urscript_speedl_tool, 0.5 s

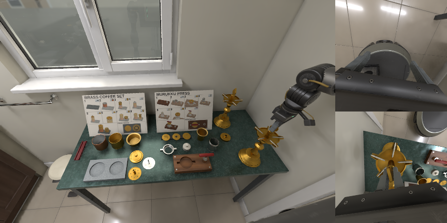R 526 525 429, 0 100 0, -89 0 -46, 13. L -296 1101 -183, 0 99 11, 0 -11 99, 110. Base. Camera 1623, 0 69 72, 100 0 0

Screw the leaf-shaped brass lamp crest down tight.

speedl(in_tool([0.001, -0.001, 0.001, 0.00, 0.00, -0.07]), a=5) # right
rq_move(153) # right
speedl(in_tool([0.000, 0.000, 0.000, 0.00, 0.00, 0.00]), a=5) # left
rq_move(0) # left
set_base([0.000, 0.000, 0.000])
